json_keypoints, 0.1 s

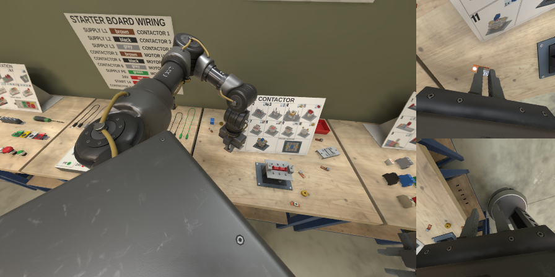R 460 -270 152, 0 0 -100, -81 -59 0, 30. L 419 291 93, 0 1 -100, 16 -99 -1, 12. Base. Head 51 51. Camera 98 59 652, 39 48 -78, 78 -63 0
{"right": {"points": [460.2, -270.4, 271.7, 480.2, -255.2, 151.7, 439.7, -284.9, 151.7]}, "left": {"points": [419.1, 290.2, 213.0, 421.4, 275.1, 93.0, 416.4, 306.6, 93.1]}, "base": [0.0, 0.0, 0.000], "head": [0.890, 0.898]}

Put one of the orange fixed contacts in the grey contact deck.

{"right": {"points": [460.0, -270.4, 271.7, 480.1, -255.2, 151.7, 439.6, -284.9, 151.6]}, "left": {"points": [434.8, 266.3, 223.9, 440.8, 254.1, 103.8, 428.1, 279.6, 104.0]}}
